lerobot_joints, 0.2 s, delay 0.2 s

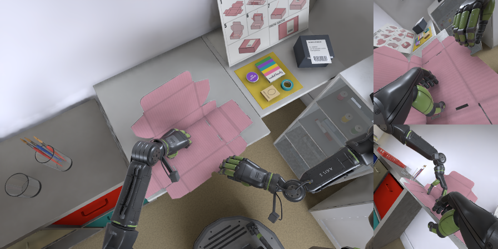R joints 66 55 -120 130 -49 -51 112, 382 -76 11, 49 38 -78, 64 45 63, 29, tips 15 25 124, 21 69 125, 4 69 125, -12 70 122, -28 72 109. L joints 61 23 -63 77 79 -65 -37, 539 27 17, 5 0 -100, -21 98 -1, 49, tips 15 -15 124, 21 -78 125, 4 -79 125, -12 -80 121, -28 -82 109. Torso joints 386. Base. Camera 286 116 903, 34 -17 -92, -49 -87 -2
{"right_j1.pos": 66.0, "right_j2.pos": 55.0, "right_j3.pos": -120.5, "right_j4.pos": 130.0, "right_j5.pos": -48.5, "right_j6.pos": -51.3, "right_j7.pos": 112.5, "right_grip.pos": 30, "right_thumb_x.pos": 14.8, "right_thumb_y.pos": 24.9, "right_thumb_z.pos": 124.3, "right_index_x.pos": 20.8, "right_index_y.pos": 68.7, "right_index_z.pos": 125.1, "right_middle_x.pos": 4.3, "right_middle_y.pos": 69.3, "right_middle_z.pos": 125.3, "right_ring_x.pos": -12.2, "right_ring_y.pos": 70.2, "right_ring_z.pos": 121.8, "right_little_x.pos": -27.5, "right_little_y.pos": 72.3, "right_little_z.pos": 109.4, "left_j1.pos": 60.7, "left_j2.pos": 23.0, "left_j3.pos": -62.6, "left_j4.pos": 76.6, "left_j5.pos": 79.5, "left_j6.pos": -64.5, "left_j7.pos": -36.7, "left_grip.pos": 51, "left_thumb_x.pos": 15.3, "left_thumb_y.pos": -14.5, "left_thumb_z.pos": 124.0, "left_index_x.pos": 21.1, "left_index_y.pos": -77.9, "left_index_z.pos": 125.1, "left_middle_x.pos": 4.1, "left_middle_y.pos": -79.1, "left_middle_z.pos": 125.0, "left_ring_x.pos": -12.3, "left_ring_y.pos": -80.2, "left_ring_z.pos": 121.3, "left_little_x.pos": -27.8, "left_little_y.pos": -81.8, "left_little_z.pos": 109.0, "t1.pos": 386.4, "forward.pos": 0.0, "left.pos": 0.0, "turn_left.pos": 0.0}

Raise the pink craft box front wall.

{"right_j1.pos": 69.4, "right_j2.pos": 53.6, "right_j3.pos": -120.0, "right_j4.pos": 123.5, "right_j5.pos": -49.8, "right_j6.pos": -43.9, "right_j7.pos": 118.2, "right_grip.pos": 31, "right_thumb_x.pos": 14.9, "right_thumb_y.pos": 24.6, "right_thumb_z.pos": 124.4, "right_index_x.pos": 20.7, "right_index_y.pos": 68.9, "right_index_z.pos": 125.1, "right_middle_x.pos": 4.4, "right_middle_y.pos": 69.5, "right_middle_z.pos": 125.3, "right_ring_x.pos": -12.2, "right_ring_y.pos": 70.9, "right_ring_z.pos": 121.8, "right_little_x.pos": -27.6, "right_little_y.pos": 72.5, "right_little_z.pos": 109.6, "left_j1.pos": 60.2, "left_j2.pos": 22.6, "left_j3.pos": -63.4, "left_j4.pos": 75.8, "left_j5.pos": 78.7, "left_j6.pos": -64.4, "left_j7.pos": -36.8, "left_grip.pos": 54, "left_thumb_x.pos": 14.1, "left_thumb_y.pos": -16.3, "left_thumb_z.pos": 125.0, "left_index_x.pos": 21.1, "left_index_y.pos": -86.9, "left_index_z.pos": 126.2, "left_middle_x.pos": 3.4, "left_middle_y.pos": -79.1, "left_middle_z.pos": 124.9, "left_ring_x.pos": -12.2, "left_ring_y.pos": -80.2, "left_ring_z.pos": 121.2, "left_little_x.pos": -28.0, "left_little_y.pos": -81.5, "left_little_z.pos": 109.2, "t1.pos": 386.7, "forward.pos": 0.1, "left.pos": 0.0, "turn_left.pos": 0.0}
